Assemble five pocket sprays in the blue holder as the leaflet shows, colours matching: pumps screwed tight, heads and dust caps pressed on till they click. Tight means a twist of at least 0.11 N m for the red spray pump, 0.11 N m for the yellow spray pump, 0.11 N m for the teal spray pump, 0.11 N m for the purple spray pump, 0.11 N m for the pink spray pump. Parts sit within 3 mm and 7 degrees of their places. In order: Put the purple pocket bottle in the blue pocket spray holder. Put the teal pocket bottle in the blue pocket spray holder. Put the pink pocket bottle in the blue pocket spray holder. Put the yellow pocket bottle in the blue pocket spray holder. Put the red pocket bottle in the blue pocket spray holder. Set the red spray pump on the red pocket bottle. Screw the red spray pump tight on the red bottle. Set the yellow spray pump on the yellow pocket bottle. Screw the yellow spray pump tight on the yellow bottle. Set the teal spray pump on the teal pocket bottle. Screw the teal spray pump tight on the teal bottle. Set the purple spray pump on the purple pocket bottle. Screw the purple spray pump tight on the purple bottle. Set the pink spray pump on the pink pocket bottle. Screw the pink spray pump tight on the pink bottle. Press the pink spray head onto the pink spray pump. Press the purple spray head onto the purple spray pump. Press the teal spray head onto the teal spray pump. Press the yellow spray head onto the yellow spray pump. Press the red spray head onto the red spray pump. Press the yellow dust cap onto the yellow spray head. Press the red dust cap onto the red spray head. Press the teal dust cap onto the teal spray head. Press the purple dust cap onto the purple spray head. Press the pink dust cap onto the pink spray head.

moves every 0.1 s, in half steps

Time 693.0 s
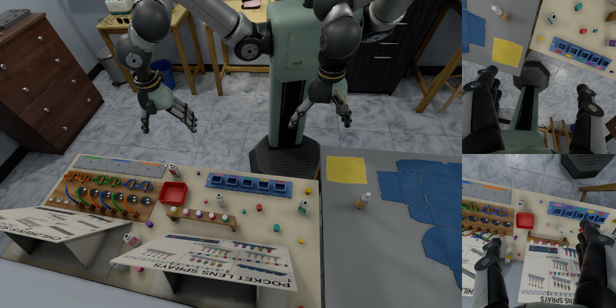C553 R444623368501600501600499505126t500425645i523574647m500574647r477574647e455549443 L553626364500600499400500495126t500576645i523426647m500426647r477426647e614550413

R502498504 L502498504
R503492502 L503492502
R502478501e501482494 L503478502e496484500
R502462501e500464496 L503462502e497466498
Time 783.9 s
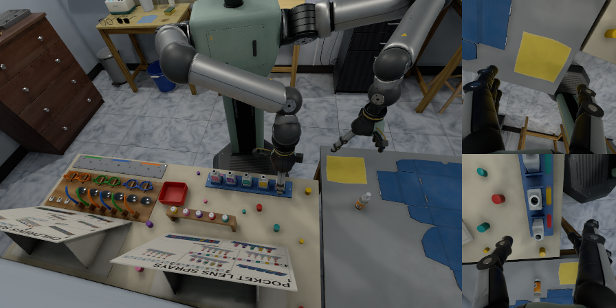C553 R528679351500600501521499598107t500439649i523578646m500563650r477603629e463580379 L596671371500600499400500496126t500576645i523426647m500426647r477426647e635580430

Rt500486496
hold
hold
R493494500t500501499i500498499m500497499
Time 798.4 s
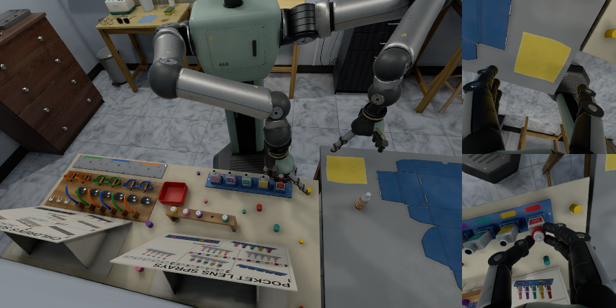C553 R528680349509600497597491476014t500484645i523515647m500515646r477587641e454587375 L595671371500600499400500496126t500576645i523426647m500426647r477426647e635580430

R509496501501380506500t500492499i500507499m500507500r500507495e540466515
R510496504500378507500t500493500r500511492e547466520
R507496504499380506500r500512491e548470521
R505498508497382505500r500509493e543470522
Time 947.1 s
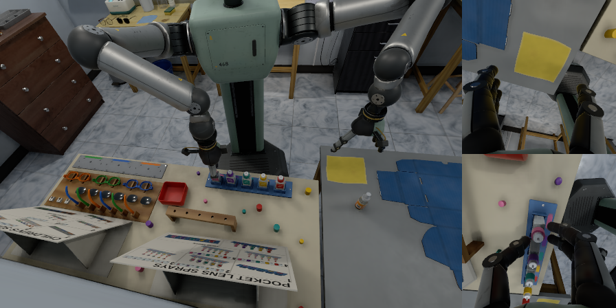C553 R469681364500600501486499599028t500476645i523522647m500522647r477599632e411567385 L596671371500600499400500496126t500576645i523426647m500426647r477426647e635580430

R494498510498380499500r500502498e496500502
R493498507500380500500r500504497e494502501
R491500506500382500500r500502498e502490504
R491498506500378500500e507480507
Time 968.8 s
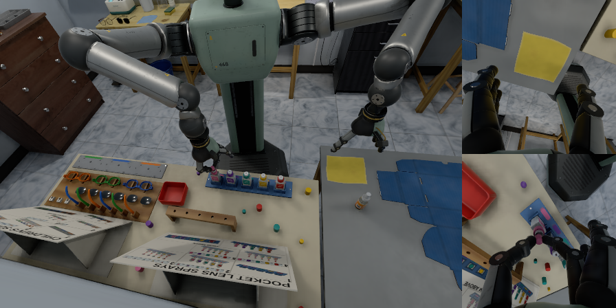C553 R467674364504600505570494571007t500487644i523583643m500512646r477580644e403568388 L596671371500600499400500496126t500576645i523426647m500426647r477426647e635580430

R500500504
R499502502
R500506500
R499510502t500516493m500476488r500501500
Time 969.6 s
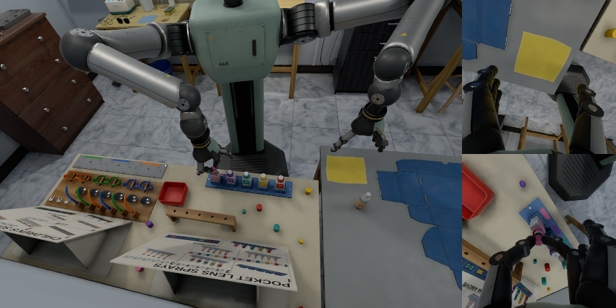C553 R468675364504600504570494571007t500487644i523578645m500511645r477577645e403569387 L596671372500600499400500496126t500576645i523426647m500426647r477426647e635580430

R496518502t500530482m500459470
R496510502
R498502503t500529483m500458470
R498494503
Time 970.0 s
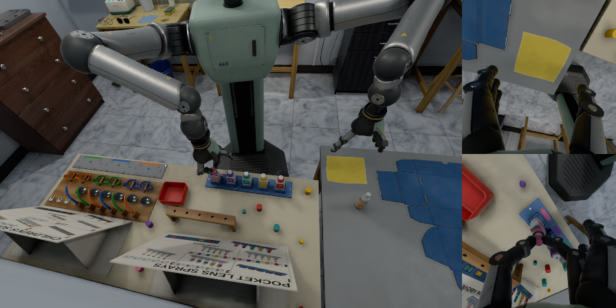C553 R467677364504600504570494571006t500487644i523578645m500511645r477578645e403570387 L596671371500600499400500496126t500576645i523426647m500426647r477426647e635580430

R498490503
R498490503t500527485i500499501m500460472
R498492503t500521489i500497501m500467480r500497501
Rt500516493i500495502m500474486r500495502
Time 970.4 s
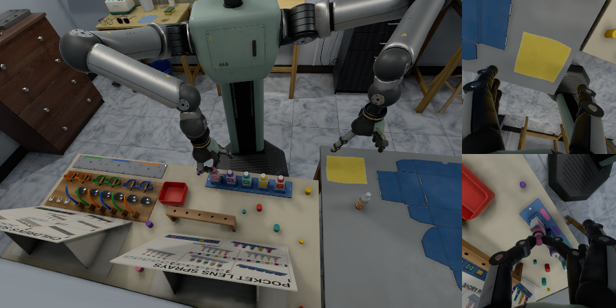C553 R467675364504600505570494571006t500487644i523577645m500511645r477577645e403569387 L596671371500600499400500496126t500576645i523426647m500426647r477426647e635580430

Rt500513495i500497501m500479490r500497501
Ri500501500r500501500
hold
R499504502
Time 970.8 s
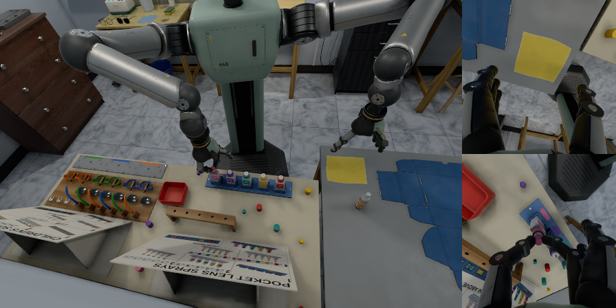C553 R467675364504600505570494571007t500486644i523576646m500511646r477576646e403569387 L596671371500600499400500496126t500576645i523426647m500426647r477426647e635580430

R499510502t500511496m500484493
Rt500504499m500494498
Rt500499500i500499500m500501500r500499500
hold
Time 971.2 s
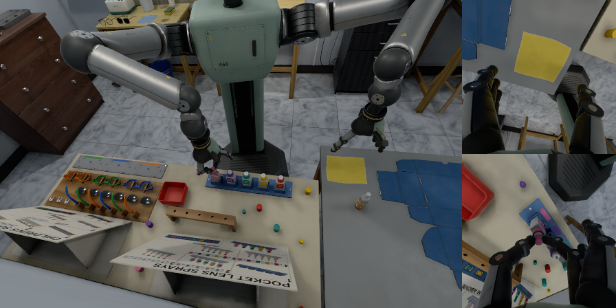C553 R467676364504600504570494571010t500485645i523576646m500512646r477576646e403570387 L596671371500600499400500496126t500576645i523426647m500426647r477426647e635580430

Rt500499500
Rt500499500m500500499
Rt500497500m500502500
Rt500495500m500504500
Rm500504500
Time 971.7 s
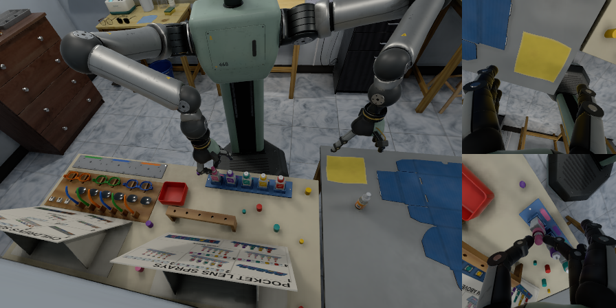C553 R467677364504600505570494571015t500482645i523575646m500515646r477575646e403570387 L596671371500600499400500496126t500576645i523426647m500426647r477426647e635580430

Rt500498500i500509496r500509496
Rt500499500i500517491r500514493
Ri500515492m500502501r500514492
Ri500513492r500513492
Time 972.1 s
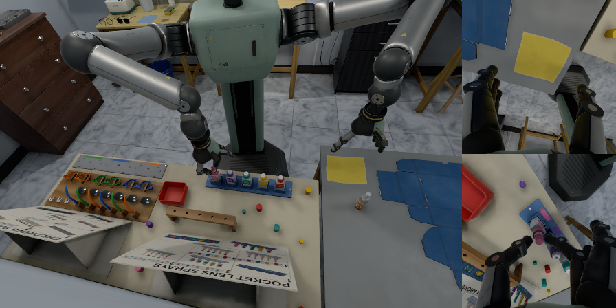C553 R467677364504600505570494571020t500480645i523586641m500517646r477585642e403570387 L596671371500600499400500496126t500576645i523426647m500426647r477426647e635580430

Ri500511492r500513491
Ri500510493r500510493
R496500502500498500500t500499500i500507494m500501500r500508494
R487502509500492500500i500504497
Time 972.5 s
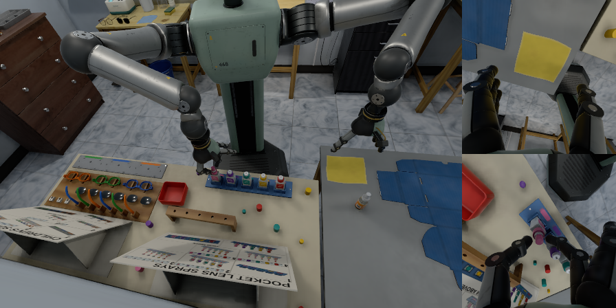C553 R467677364504600505570494572022t500480645i523601631m500519647r477600631e403570387 L596671371500600499400500496126t500576645i523426647m500426647r477426647e635580430

R473508516500484500500
R455522526500464500500t500499500i500501499e475500513
R443534535499444502500e467508515
R439544537497434501500e457532513
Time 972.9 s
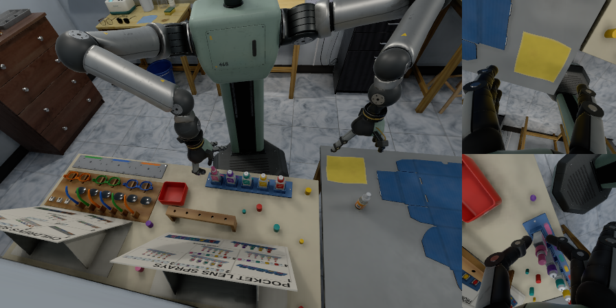C553 R459681369502600505548494587023t500479645i523601631m500520647r477602630e397571390 L596671371500600499400500496126t500576645i523426647m500426647r477426647e635580430

R444548533498436499500i500503497e451552510
R451548529500446500500e458554507
R462544523499460502500i500504496e471544505
R476532516499480502500e485532502
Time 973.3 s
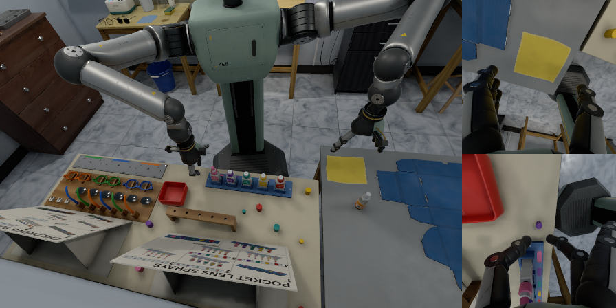C553 R448692375501600505510495599024t500478645i523600631m500520647r477602630e388581392 L595671371500600499400500496126t500576645i523426647m500426647r477426647e635580430

R487520509e487524501
R495510504
hold
R499498502
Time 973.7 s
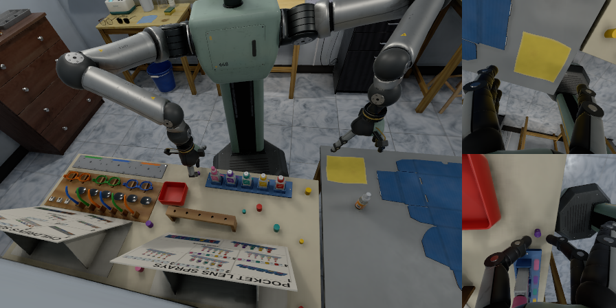C553 R447694376500600505508495600024t500478645i523600632m500520647r477602630e386584392 L595671371500600499400500496126t500576645i523426647m500426647r477426647e635580430

hold
R499500502
R499510502
R499520502
R499522502
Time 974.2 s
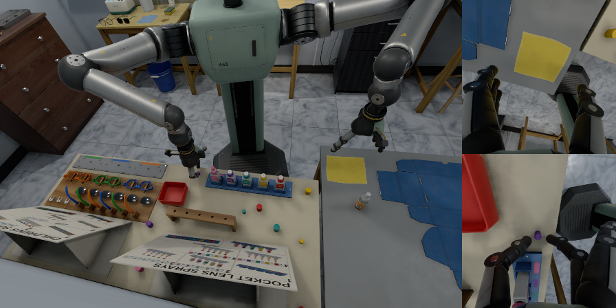C553 R447697376500600505508495600024t500478645i523600632m500520647r477602630e387586391 L595671371500600499400500496126t500576645i523426647m500426647r477426647e635580430

R499518502e495524497
R499512502e494526499
R499508502e493520500
hold
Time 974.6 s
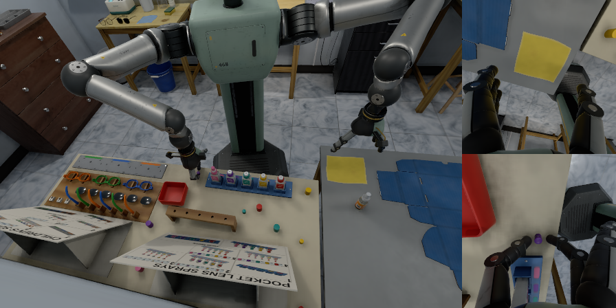C553 R447700376500600505508495600023t500479645i523600632m500520647r477602630e386590391 L595671371500600499400500496126t500576645i523426647m500426647r477426647e635580430

hold
hold
Rt500503500i500503497m500496500
Rt500505500m500495500
Rm500495500
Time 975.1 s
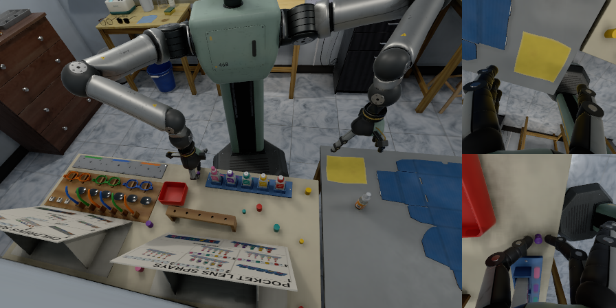C553 R447700376500600505508495600017t500481645i523599632m500516647r477602630e386590391 L595671371500600499400500496126t500576645i523426647m500426647r477426647e635580430

Rt500505500m500494500
Rt500505500m500494500
Rt500505500m500494500
Rt500501500m500497499
Rt500502499i500502498m500496498r500499501
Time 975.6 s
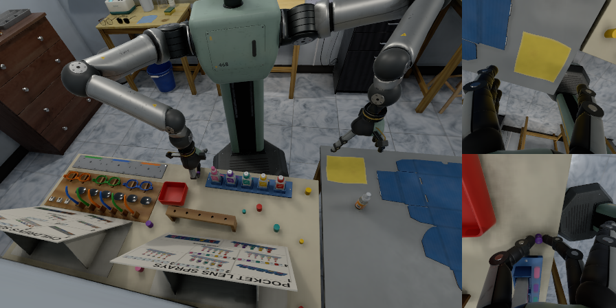C553 R447700376500600505508495600010t500485645i523599632m500512648r477602630e386590391 L595671371500600499400500496126t500576645i523426647m500426647r477426647e635580430

R499494502i500501499r500498502
R499486502r500497502
R499476502i500501499
R499470502
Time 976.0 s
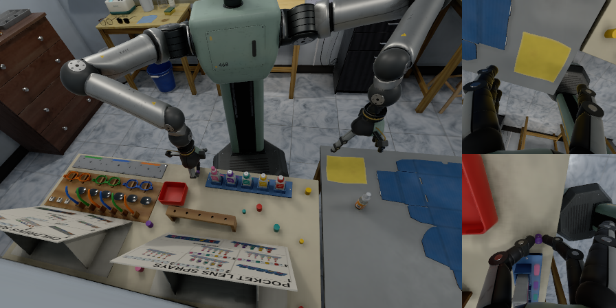C553 R447697376500600505508495600010t500484645i523597634m500512647r477598633e385589392 L595671371500600499400500496126t500576645i523426647m500426647r477426647e635580430

R499472502r500497503
R499482502
R499490502
Ri500502498r500501499
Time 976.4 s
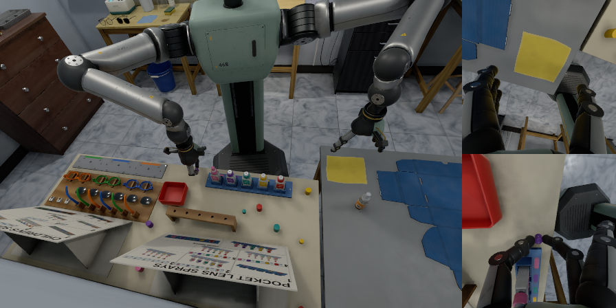C553 R447693376500600505508495600010t500484645i523596635m500512647r477596635e385587393 L595671371500600499400500496126t500576645i523426647m500426647r477426647e635580430

hold
R499498502
hold
R499492502
R499478502
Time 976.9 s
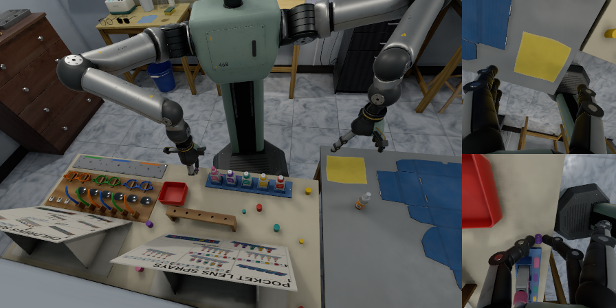C553 R447692376500600505508495600010t500484645i523594637m500512647r477596635e385586393 L595671371500600499400500496126t500576645i523426647m500426647r477426647e635580430

R504456500
R514430497
R530418490e523452498
R547422482e539450487
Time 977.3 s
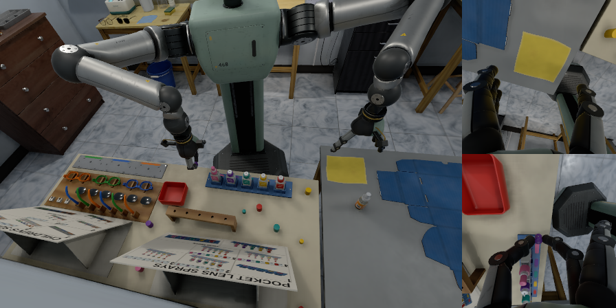C553 R450679375500600505508495600010t500484645i523594637m500512647r477596635e386579394 L595670371500600499400500496126t500576645i523426647m500426647r477426647e635580430

R565436472e557460472
R579456467503500499500e573472463
R588476465e583484458
R585492466e585496459
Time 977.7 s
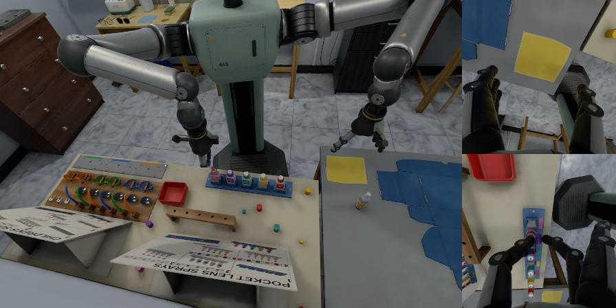C553 R467669367500600506508494599010t500484645i523594637m500512647r477596635e401572387 L596671371500600499400500496126t500576645i523426647m500426647r477426647e635580430

R578504469e577504463
R563514475
R544516483
R524514492
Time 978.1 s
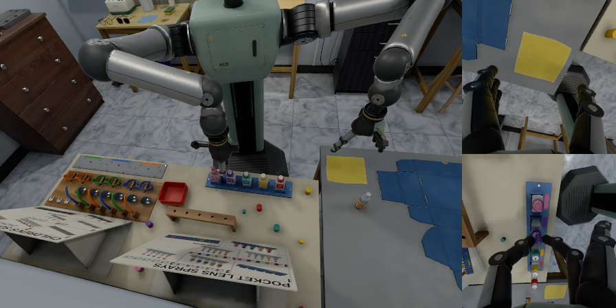C553 R481672362500600507508493599010t500484645i523594637m500512647r477596635e415574381 L596671371500600499400500496126t500576645i523426647m500426647r477426647e635580430

R509510496
hold
R499500502
hold
hold
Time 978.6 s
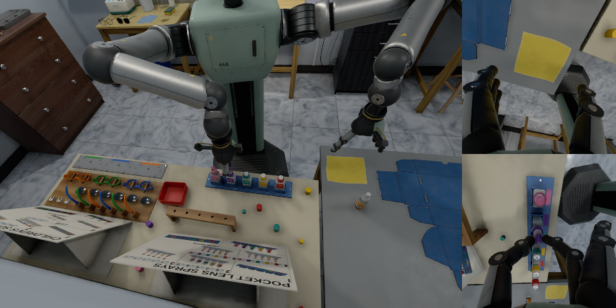C553 R483673361500600506508494599010t500484645i523594637m500512647r477596635e417575380 L596671371500600499400500496126t500576645i523426647m500426647r477426647e635580430

R499502502t500509496m500486494
R499506502t500520490i500503498m500471483r500501499
R500506504t500529483i500501499m500458470r500499501
Rt500530482i500498501m500458468r500497502
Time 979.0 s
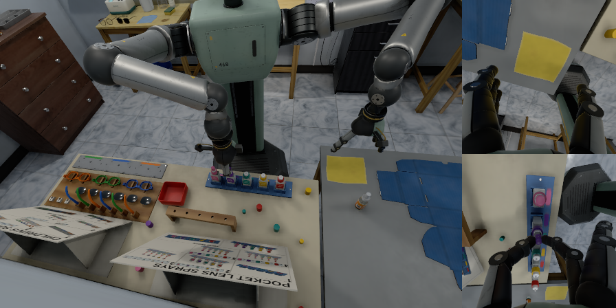C553 R483674361500600506508494599007t500486644i523594636m500511646r477594636e417575379 L596671371500600499400500496126t500576645i523426647m500426647r477426647e635580430

R501500503i500497502r500497502
R500500500i500498501m500457469r500496502
R498500499r500495503
R495498497i500501499m500457468r500494504
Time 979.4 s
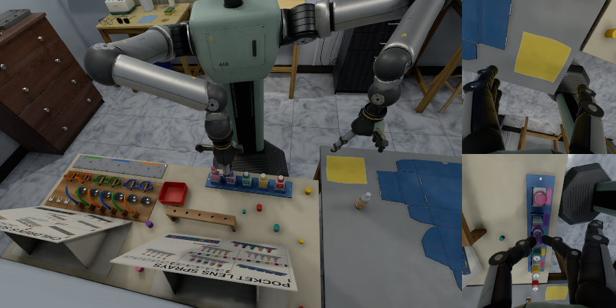C553 R483674361500600506508494599006t500487643i523586642m500511646r477589640e417575379 L596671371500600499400500496126t500576645i523426647m500426647r477426647e635580430

R493498500r500493504
R495500504
hold
R501502503r500497501
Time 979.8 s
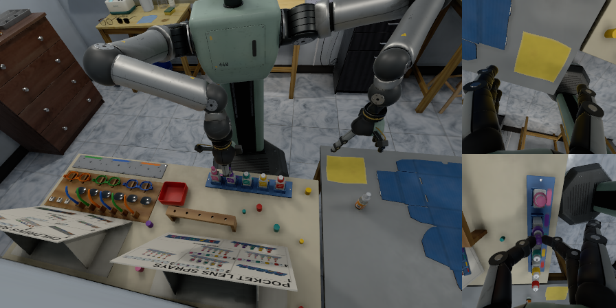C553 R483674361500600506508494599006t500487643i523584643m500511646r477582643e417575379 L596671371500600499400500496126t500576645i523426647m500426647r477426647e635580430

R501506503
R499510502r500497501
R499512502
R496514502
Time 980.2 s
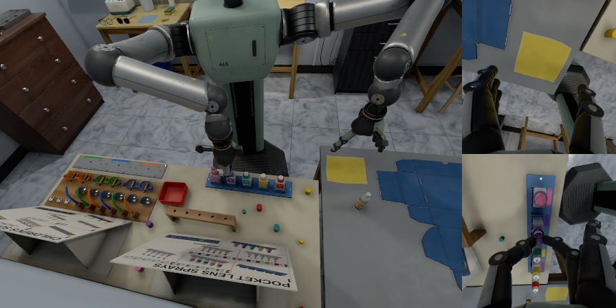C553 R483676361500600506508494600006t500488643i523584643m500511646r477579644e417576379 L596671372500600499400500496126t500576645i523426647m500426647r477426647e635580430

R496516502
R496518502
hold
R498510503t500527484r500499501
R498504503
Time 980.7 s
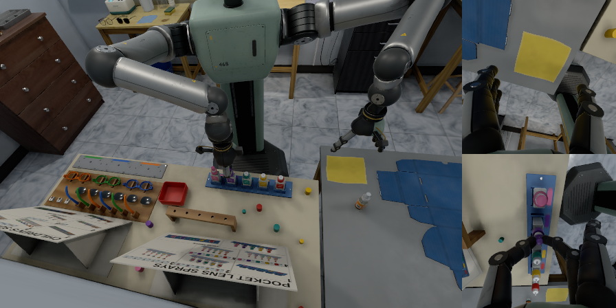C553 R483677361501600506508494600006t500488643i523584643m500511646r477579645e417577379 L596671372500600499400500496126t500576645i523426647m500426647r477426647e635580430

R498496503
R497492501
R497490501
hold
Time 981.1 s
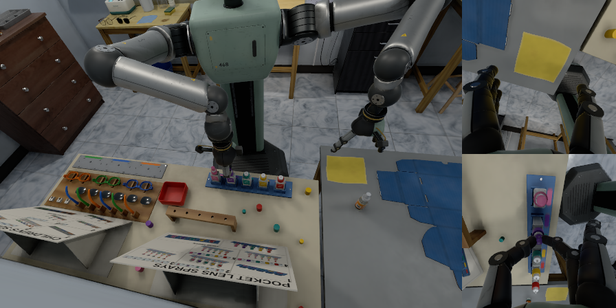C553 R483675361500600506508494599006t500488643i523584643m500511646r477578645e417576379 L596671371500600499400500496126t500576645i523426647m500426647r477426647e635580430

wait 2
R499498502
hold
R499502502
R498506503t500521489i500504498m500465478
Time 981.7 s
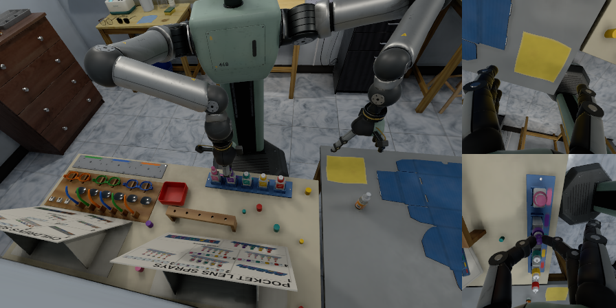C553 R483676361500600506508494599006t500487643i523584643m500511646r477578645e417576379 L596671371500600499400500496126t500576645i523426647m500426647r477426647e635580430

Rt500507497i500501499m500487494
R497502501t500499500i500499500m500500501
Ri500499501m500501500
hold
Rt500500499m500500499
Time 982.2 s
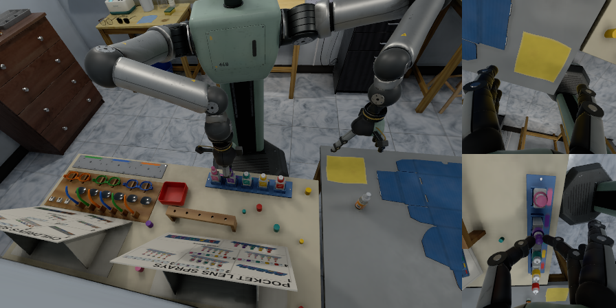C553 R483676361500600506508494599011t500485643i523585643m500514647r477578645e417577379 L596671371500600499400500496126t500576645i523426647m500426647r477426647e635580430

Rt500497500i500502499m500503499r500505498
Rt500495500i500503498m500504499
Rm500504500r500503498
Rt500497501i500507495r500508495
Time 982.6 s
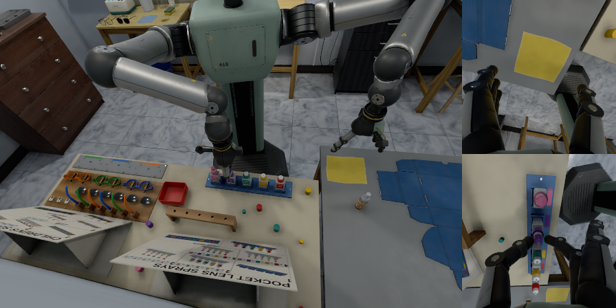C553 R483676361500600506508494599018t500482643i523586642m500517646r477582644e417577379 L596671371500600499400500496126t500576645i523426647m500426647r477426647e635580430

Ri500512491m500502501r500511493
Rt500499501i500511492r500513491
Rr500512491
Ri500511491r500510492
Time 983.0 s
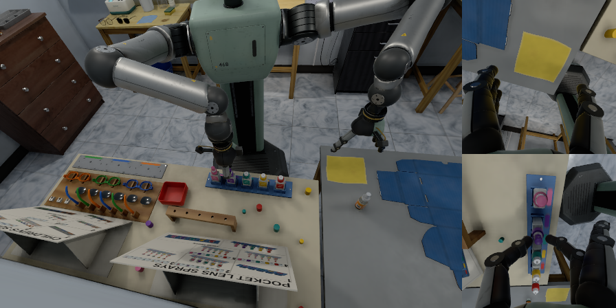C553 R483676361500600506508494599021t500480644i523593637m500519647r477595635e417577379 L596671371500600499400500496126t500576645i523426647m500426647r477426647e635580430

hold
R499496502500498500500t500499501m500501500r500504497
R500486500500494500500
R503472492500490500500t500499500i500503497
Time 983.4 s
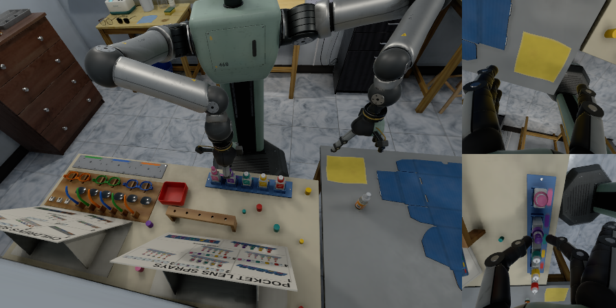C553 R483675361500600506506494600023t500479645i523601631m500519647r477603629e417576379 L596671371500600499400500496126t500576645i523426647m500426647r477426647e635580430

R508456472500478500500m500501500
R515446453498464499500e539460505
R520456437498454499500i500503497
R524474428500446500500
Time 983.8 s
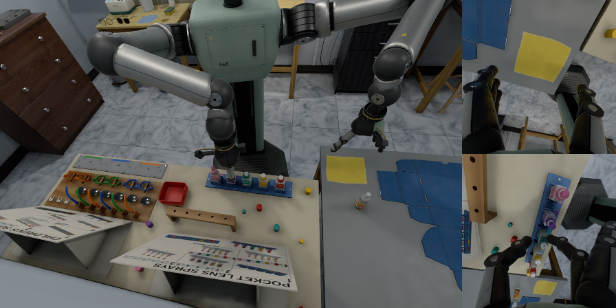C553 R486666351499600506482494598024t500479645i523600632m500520647r477603629e424569380 L596670371500600499400500496126t500576645i523426647m500426647r477426647e635580430

R525504426500442500500
R523528429498440499500
R518554445498442499500
R512570458498446499500
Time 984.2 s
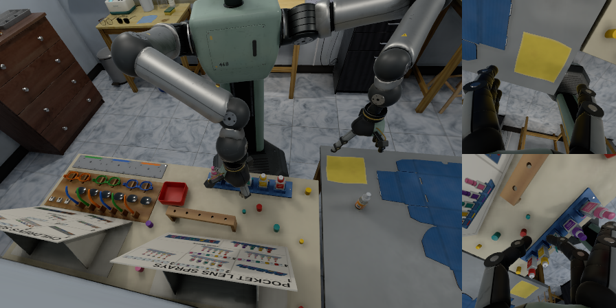C553 R492671336497600506442494581024t500479645i523600632m500520647r477602629e439572378 L596671371500600499400500496126t500576645i523426647m500426647r477426647e635580430

R508580472497450498500
R505582484497456498500
R501574494498470499500
R498562499497482501500
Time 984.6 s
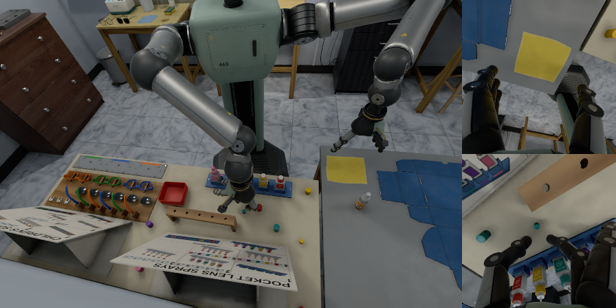C553 R493688331496600504419495559024t500479645i523600632m500520647r477602629e446581375 L596671371500600499400500496126t500576645i523426647m500426647r477426647e635580430

R497542501
R498524503e500532493
R498510503e496522495
hold
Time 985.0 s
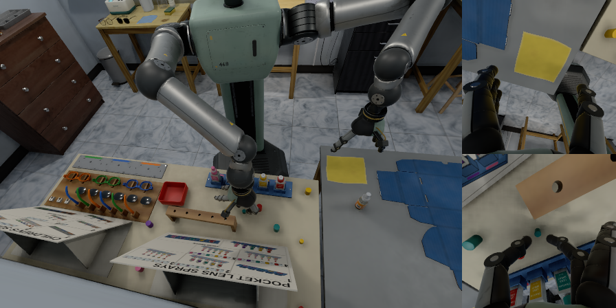C553 R493695331496600503418495556024t500479645i523600632m500520647r477602629e446586374 L596671371500600499400500496126t500576645i523426647m500426647r477426647e635580430

hold
hold
R499508502
R499518502
R499522502
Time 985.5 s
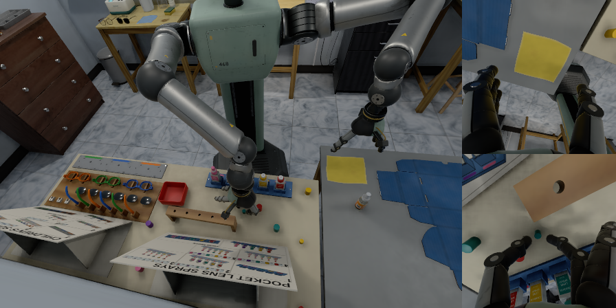C553 R493697331496600503418495556024t500479645i523600632m500520647r477602629e446588374 L596671371500600499400500496126t500576645i523426647m500426647r477426647e635580430

R499518502
R499512502
R497506501
hold
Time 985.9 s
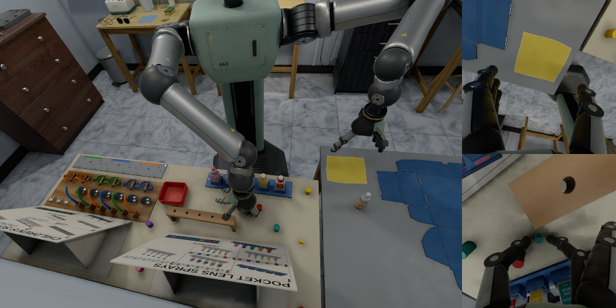C553 R493700331496600503418495556024t500479645i523600632m500520647r477602629e447590373 L596671371500600499400500496126t500576645i523426647m500426647r477426647e635580430

hold
R498498503t500501500i500503498m500498500
Rt500504500m500494500
hold
